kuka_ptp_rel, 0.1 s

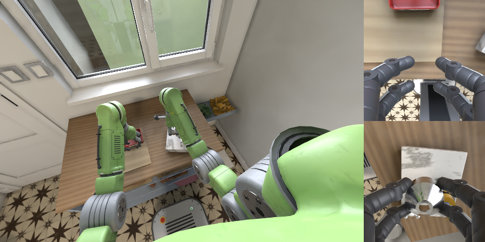R joints -12 -4 54 69 105 165 130, 501 -110 175, 1 0 -100, 97 -23 1, 30, tips 19 -23 146, 18 24 146, -18 23 146, -18 -23 146. L joints -11 -20 81 53 117 151 -142, 474 118 191, 0 0 -100, 0 -100 0, 26, tips 18 21 147, 18 -21 147, -18 -21 147, -18 21 147. Torso joints 773. Base. Camera 103 -23 811, 56 -19 -80, -32 -95 0

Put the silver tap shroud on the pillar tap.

R: PTP_REL {A1 2.31, A2 1.51, A3 -0.70, A4 -0.96, A5 0.58, A6 -0.60, A7 -1.74}
R: GRIP(15.4)
L: GRIP(26.0)
